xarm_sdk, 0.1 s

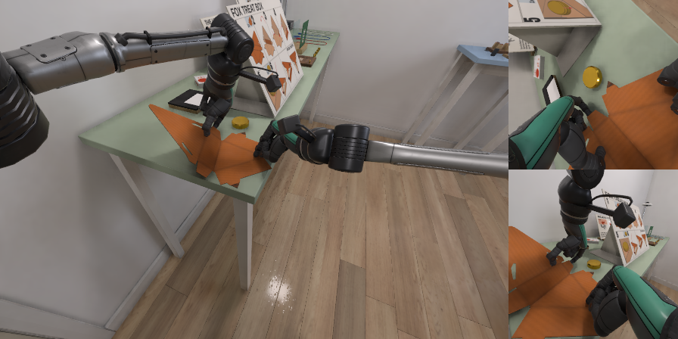R 578 -54 12, 21 57 -79, 97 0 26, 0, tips 21 44 80, 18 43 123, 6 44 75, -10 40 66, -22 39 60. L 649 63 29, -31 48 -82, -90 12 41, 39, tips 15 -10 115, 15 -84 116, 6 -43 74, -10 -40 66, -21 -39 59. Base. Camera 212 -8 317, 71 -8 -70, -8 -100 2
right.set_servo_cartesian([577.6, -54.4, 12.1, 161.8, -33.3, 100.3])
right.set_gripper_position(0)
right.move_thumb(21.3, 44.1, 80.2)
right.move_index(18.0, 43.3, 122.7)
right.move_middle(6.2, 43.5, 74.5)
right.move_ring(-9.7, 39.9, 66.2)
right.move_little(-22.1, 38.7, 59.6)
left.set_servo_cartesian([649.4, 63.0, 28.7, 153.5, 23.4, -108.5])
left.set_gripper_position(349)
left.move_thumb(15.2, -9.5, 115.3)
left.move_index(14.9, -84.3, 116.4)
left.move_middle(6.4, -43.5, 74.4)
left.move_ring(-9.7, -40.1, 65.7)
left.move_little(-21.4, -38.9, 59.5)
base.move(0.0, 0.0, 0.0)

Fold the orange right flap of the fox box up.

right.set_servo_cartesian([578.5, -54.8, 7.3, 162.2, -33.1, 99.9])
right.move_thumb(21.3, 44.2, 79.9)
right.move_index(16.5, 48.5, 124.6)
right.move_middle(6.1, 43.1, 74.0)
right.move_ring(-10.0, 39.4, 67.0)
right.move_little(-21.5, 37.9, 60.1)
left.set_servo_cartesian([639.5, 60.8, 32.2, 153.5, 23.5, -108.7])
left.set_gripper_position(346)
left.move_thumb(15.1, -9.5, 115.3)
left.move_index(14.9, -84.7, 116.2)
left.move_middle(6.4, -43.5, 74.5)
left.move_ring(-9.7, -40.2, 65.1)
left.move_little(-21.0, -38.9, 59.3)
base.move(0.0, 0.2, 0.0)
